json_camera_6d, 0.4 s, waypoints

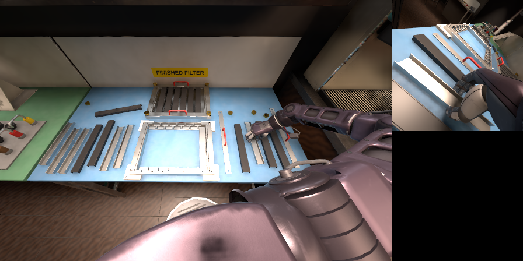R 283 45 642, 0 56 83, -100 3 -2, 28, tips 13 19 104, 20 60 105, 5 60 105, -8 34 54, -18 33 49. Base. Head -20 56. Camera 574, 0 -56 -83
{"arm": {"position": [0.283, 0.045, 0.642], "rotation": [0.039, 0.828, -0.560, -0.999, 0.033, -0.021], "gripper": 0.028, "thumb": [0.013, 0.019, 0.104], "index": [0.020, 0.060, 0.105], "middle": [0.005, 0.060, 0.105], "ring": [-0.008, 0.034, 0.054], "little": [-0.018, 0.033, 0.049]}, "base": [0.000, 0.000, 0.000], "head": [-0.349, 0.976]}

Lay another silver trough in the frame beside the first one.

{"arm": {"position": [0.284, 0.043, 0.639], "rotation": [0.039, 0.828, -0.560, -0.999, 0.033, -0.021], "gripper": 0.012, "thumb": [0.014, 0.033, 0.101], "index": [0.019, 0.053, 0.104], "middle": [0.005, 0.052, 0.103], "ring": [-0.008, 0.034, 0.051], "little": [-0.017, 0.033, 0.045]}, "base": [0.000, 0.000, 0.000], "head": [-0.347, 0.975]}
